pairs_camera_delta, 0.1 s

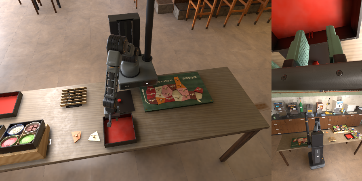R -151 189 1217, 1 63 78, -99 8 -6, 32. Base. Camera 1148, 0 -64 -77

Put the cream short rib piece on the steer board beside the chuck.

position x=-65 y=+23 z=-18 rotation rx=+0.0 ry=-0.7 rz=-0.1 | base forward=+0 left=+0 turn_left=+0.0
